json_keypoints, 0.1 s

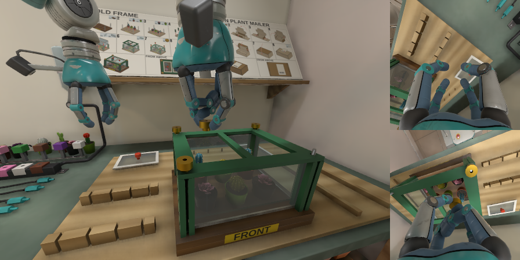R 368 -88 1061, 9 -11 -99, 90 44 3, 18, tips 0 -15 123, -17 0 79, 0 17 125, 10 0 104. L 516 136 1041, 0 0 -100, 20 98 0, 35, tips 0 24 123, 24 0 123, 0 -25 123, -24 0 123. Base. Camera 168 -21 1108, 93 -22 -29, -23 -97 0
{"right": {"points": [357.8, -75.1, 1179.7, 350.8, -96.5, 1060.3, 385.2, -79.8, 1061.4], "thumb": [0.0, -14.9, 123.3], "index": [-17.0, 0.0, 79.2], "middle": [0.0, 16.9, 124.8], "ring": [10.0, 0.0, 103.8]}, "left": {"points": [516.0, 135.9, 1161.4, 521.4, 162.9, 1041.4, 510.6, 108.8, 1041.4], "thumb": [0.0, 23.9, 123.2], "index": [24.0, 0.0, 123.1], "middle": [0.0, -24.7, 122.9], "ring": [-24.0, 0.0, 123.2]}, "base": [0.0, 0.0, 0.000]}

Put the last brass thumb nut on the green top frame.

{"right": {"points": [344.3, -138.5, 1181.5, 344.3, -156.4, 1062.2, 364.6, -144.3, 1062.8], "thumb": [0.0, -7.9, 119.9], "index": [-17.6, 0.0, 79.1], "middle": [0.0, 7.5, 120.7], "ring": [12.3, 0.0, 101.8]}, "left": {"points": [515.9, 135.8, 1161.6, 521.3, 163.1, 1041.6, 510.5, 108.5, 1041.6], "thumb": [0.0, 23.6, 123.2], "index": [24.4, 0.0, 122.6], "middle": [0.0, -24.6, 123.0], "ring": [-24.4, 0.0, 123.3]}}
